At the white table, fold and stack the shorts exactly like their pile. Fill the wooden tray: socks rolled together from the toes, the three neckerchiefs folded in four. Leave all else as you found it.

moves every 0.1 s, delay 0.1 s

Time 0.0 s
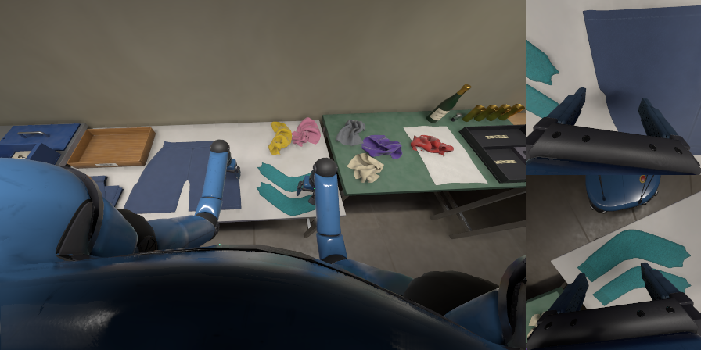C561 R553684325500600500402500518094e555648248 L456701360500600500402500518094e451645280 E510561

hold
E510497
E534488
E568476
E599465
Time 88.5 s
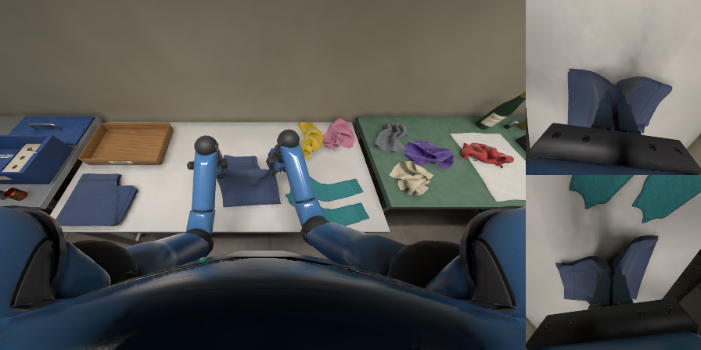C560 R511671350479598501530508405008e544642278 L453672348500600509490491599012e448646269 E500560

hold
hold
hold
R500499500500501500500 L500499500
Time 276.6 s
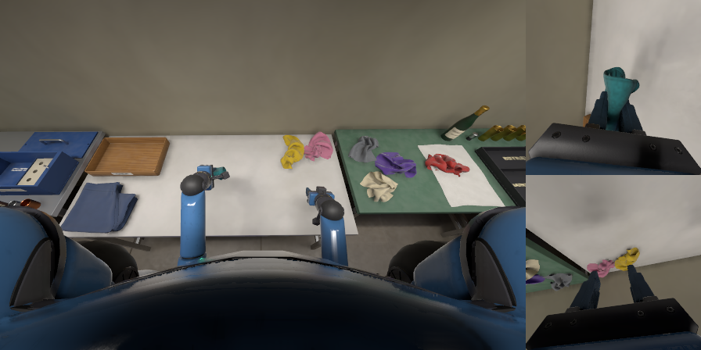C560 R559682333503575566400500505050e550645214 L444669350500574567500567426022e445649235 E500560

B504540500
B503544500
B503547500
B504550500
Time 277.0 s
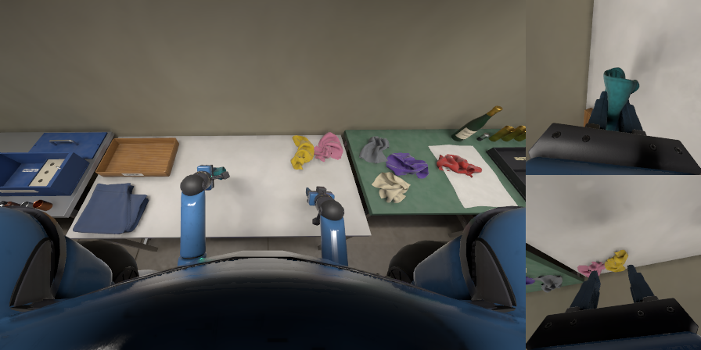C560 R559682333503575566400500505050e549645214 L444669350500574567500567426022e444649235 E500560

B504553499
B504555499
B504557500
B505559500
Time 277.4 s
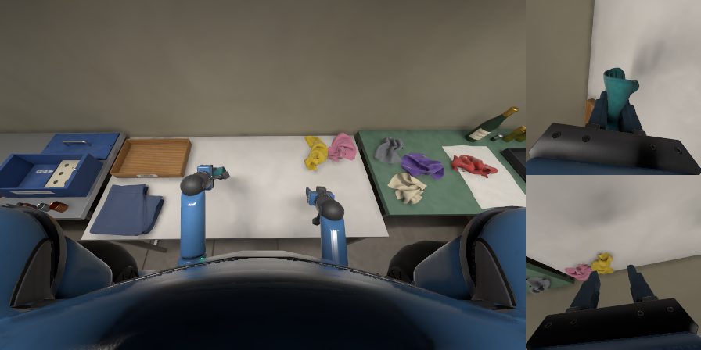C560 R559682333504575566400500505050e549645215 L444669350501574567500567426022e444649235 E500560

L500500500 B505561500
B505562500
B505563499
B505563499
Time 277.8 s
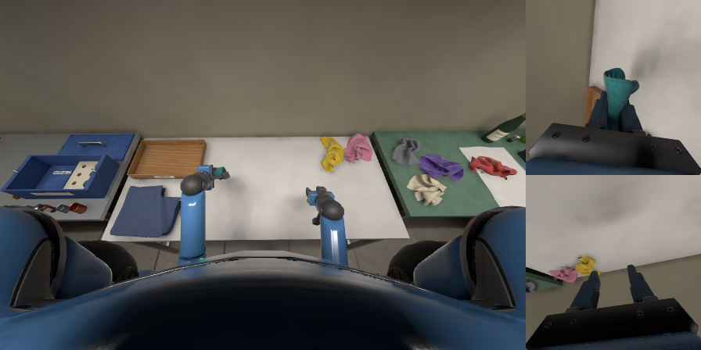C560 R559682333504575566400500505050e553645214 L444669350501574567500567426022e447649235 E500560

B504563500
B504562500
B505562499
B505561499
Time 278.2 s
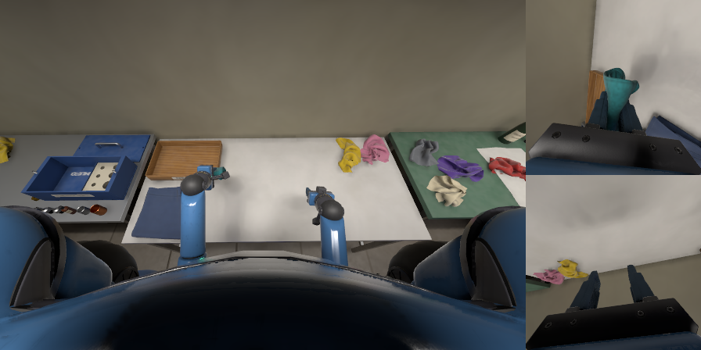C560 R559682333504575566400500505050e549645215 L444669350501574567500567426022e444649235 E500560

B505559500
B504558500
B504556500
B504553500
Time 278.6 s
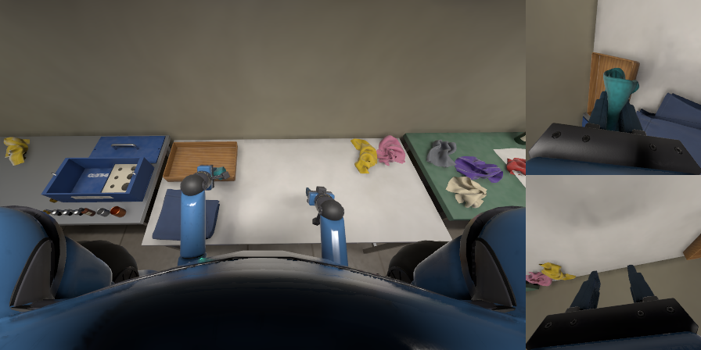C561 R559682333504575566400500505050e550645214 L444670350501574567500567426022e444649235 E500560

B504549500
B504547499
B503544499
B503540500
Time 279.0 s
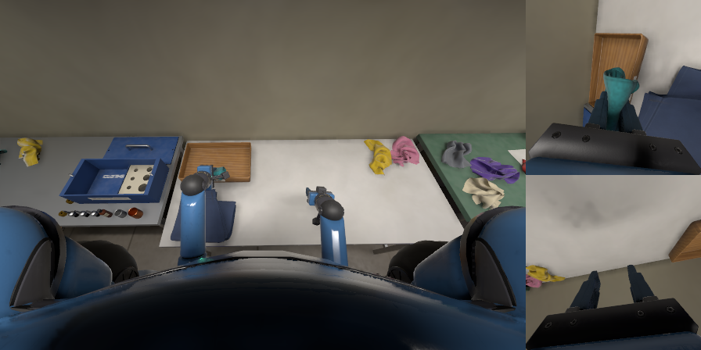C560 R559682333504575566400500505050e551645214 L444669350501574567500567426022e445649235 E500560

B503535500
B503532500
B502528500
B501523500
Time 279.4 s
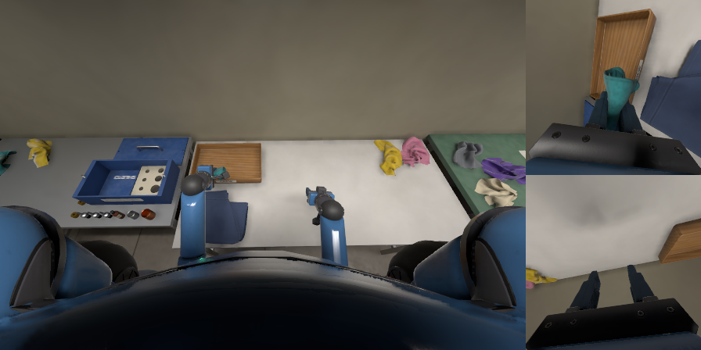C560 R560682333504575566400500505050e552645214 L445669350501574567500567426022e446649235 E500560

B501518500
B501514500
B501509500
B500504500
